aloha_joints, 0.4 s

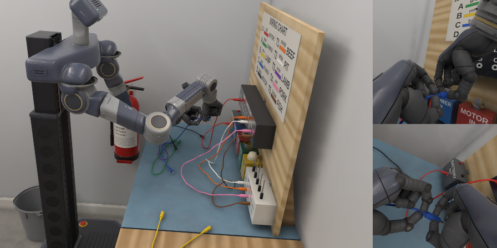R joints 8 77 -61 65 75 -76 -17, 564 63 160, -1 -3 -100, 38 92 -4, 1, tips 18 35 106, 19 57 109, 7 45 62, -10 42 56, -22 41 51. L joints 15 22 -71 97 105 85 -58, 543 76 165, 95 -1 -32, -22 -73 -64, 0, tips 17 -36 106, 19 -53 108, 7 -44 70, -10 -40 62, -21 -40 56. Torso joints 559. Base. Camera 465 -1362 786, 0 91 -41, 100 3 7
[0.266, 0.390, -1.245, 1.697, 1.837, 1.475, -1.021, 0.00, 0.017, -0.036, 0.106, 0.019, -0.053, 0.108, 0.007, -0.044, 0.070, -0.010, -0.040, 0.062, -0.021, -0.040, 0.056, 0.133, 1.348, -1.064, 1.131, 1.312, -1.327, -0.304, 0.01, 0.018, 0.035, 0.106, 0.019, 0.057, 0.109, 0.007, 0.045, 0.062, -0.010, 0.042, 0.056, -0.022, 0.041, 0.051, 0.559, 0.000, 0.000, 0.000]

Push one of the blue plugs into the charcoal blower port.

[0.266, 0.391, -1.245, 1.696, 1.837, 1.474, -1.020, 0.00, 0.018, -0.045, 0.101, 0.021, -0.043, 0.103, 0.007, -0.044, 0.066, -0.010, -0.040, 0.058, -0.021, -0.041, 0.052, 0.133, 1.348, -1.064, 1.132, 1.312, -1.327, -0.304, 0.11, 0.018, 0.028, 0.106, 0.018, 0.065, 0.108, 0.007, 0.044, 0.067, -0.010, 0.040, 0.060, -0.022, 0.041, 0.054, 0.559, 0.000, 0.000, 0.000]
